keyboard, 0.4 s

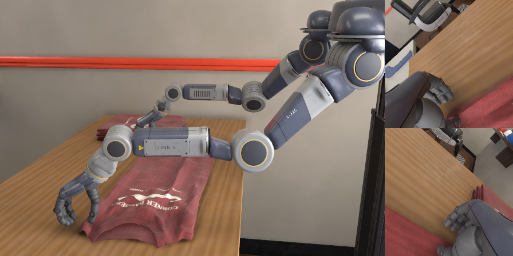R -184 482 1457, 0 100 0, -99 0 16, 34, tips 15 22 124, 21 71 125, 4 71 125, -13 71 122, -28 74 109. L -278 481 864, 0 100 0, 99 0 -15, 34, tips 15 -22 124, 21 -71 125, 4 -71 126, -12 -72 122, -28 -73 109. Base. Camera 1309, 0 28 96, 100 0 0

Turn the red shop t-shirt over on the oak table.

R> r8 s1 z9 thumb 0 -7 0 index 0 6 0 middle 0 7 0 ring 0 7 0 little 0 6 0 L> a1 r8 i1 z8 thumb 0 6 0 index 0 -6 0 middle 0 -6 0 ring 0 -7 0 little 0 -7 0
